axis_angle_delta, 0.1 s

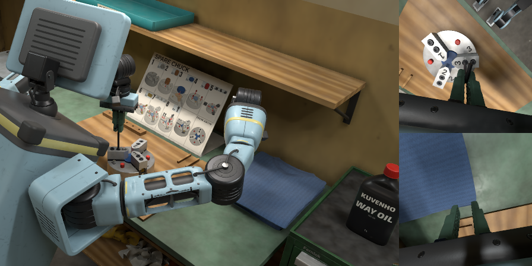R 601 -321 162, 0 -1 -100, -100 0 0, 22. L 400 20 193, -3 -2 -100, -50 86 0, 6. Base. Camera -377 -901 893, 69 52 -50, 65 -75 11

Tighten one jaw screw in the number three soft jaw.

right position: 0.0 0.0 0.0
left position: 0.1 -0.1 0.0; rotation: 0.00 0.02 1.00 29.5; gripper: 0.0
base: 0.0 0.0 0.0
